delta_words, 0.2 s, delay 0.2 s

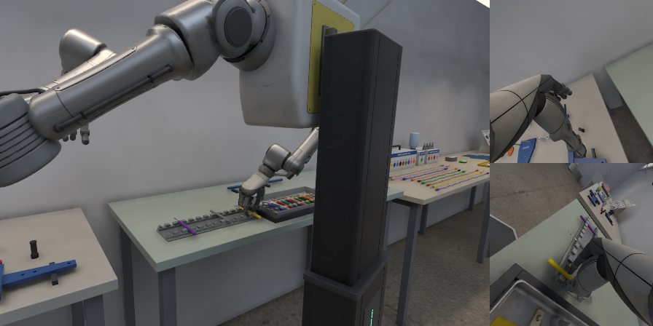R 28 385 1074, -9 97 22, -81 6 -58, 6, tips 16 35 135, 16 68 136, 7 47 79, -10 44 70. L -437 86 787, 0 100 0, 77 0 -64, 104, tips 9 10 133, 25 -112 135, 6 -113 135, -11 -113 131. Base. Camera 1261, 0 18 98, 100 -2 0

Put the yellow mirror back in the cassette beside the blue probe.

R right 1 down 1 tipleft 1 close 5t501503500i501493499m500500501r500499501 L left 1 B500500500
